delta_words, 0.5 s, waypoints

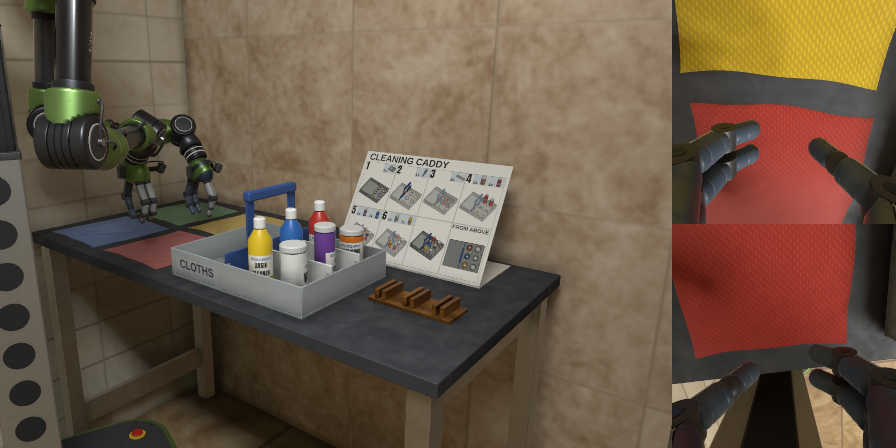R -509 368 1426, 1 100 0, 77 -1 -64, 41, tips 0 -29 146, 12 28 146, -12 28 146. L -389 400 1607, 0 100 0, 78 0 -63, 40, tips 0 29 146, 12 -28 147, -12 -28 147. Base. Camera 489, 0 26 96, 100 0 0

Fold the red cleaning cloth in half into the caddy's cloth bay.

R left 18 down 88 away 13 ccw 1 tipleft 1 open 1t500500499i500501500m500501500 L left 5 down 60 near 8 tipaway 0t500500500i500500500m500499500 B500500500
